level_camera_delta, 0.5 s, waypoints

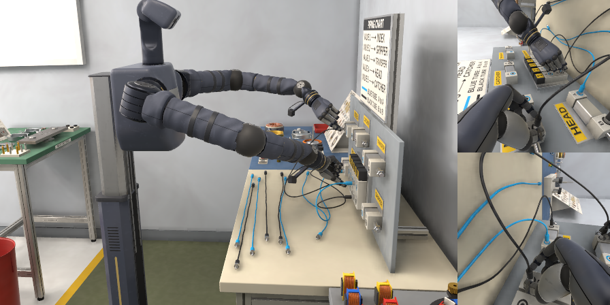R 389 531 1529, 77 64 -4, 5 0 100, 8, tips 14 30 124, 15 63 125, 6 43 71, -10 40 64, -21 39 57. L 411 366 1704, 75 64 -14, 19 0 98, 8, tips 15 -30 124, 15 -63 125, 7 -42 70, -10 -40 63, -21 -39 58. Base. Camera 604, -1 26 97, 100 3 0

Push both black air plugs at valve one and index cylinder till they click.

R501501500500500500494t500504500i500495500m500500503r500500501l500500502 L500501500500500500493t500494500i501504500m499499504r500499504l500500501 B500500500
